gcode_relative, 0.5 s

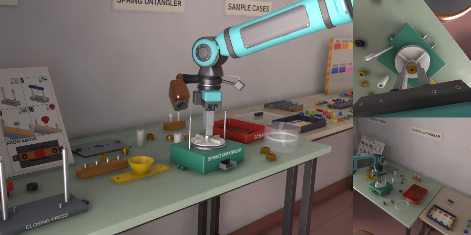R 545 129 99, 0 0 -100, -81 58 0, 23. Camera -206 982 396, 70 -68 -23, -69 -72 2

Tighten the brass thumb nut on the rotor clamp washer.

G91 G1 X0.4 Y-0.1 Z0.0 A0.0 B0.1 C-47.3 S14.5
